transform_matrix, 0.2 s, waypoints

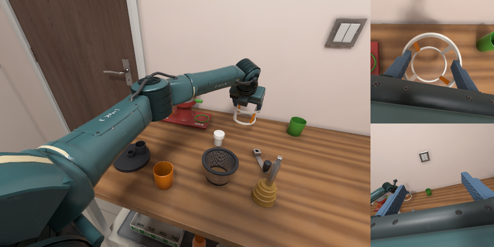R 368 -262 478, 97 24 -7, 24 -97 1, 110. L 745 190 127, 58 1 -82, 1 -100 0, 80. Base. Head 34 34. Camera 102 50 460, 68 47 -57, 57 -82 0
right matrix: 0.066 0.245 0.967 0.368 0.024 -0.970 0.244 -0.262 0.998 0.007 -0.069 0.478; gripper: 0.110
left matrix: 0.816 0.014 0.579 0.745 0.010 -1.000 0.009 0.190 0.579 -0.002 -0.816 0.127; gripper: 0.080
base: 0.000 0.000 0.000
head: 0.601 0.600

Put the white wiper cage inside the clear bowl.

right matrix: 0.066 0.244 0.967 0.368 0.024 -0.970 0.243 -0.262 0.998 0.007 -0.070 0.478
left matrix: 0.817 0.020 0.576 0.738 0.012 -1.000 0.018 0.227 0.576 -0.008 -0.818 0.166; gripper: 0.085
head: 0.604 0.599
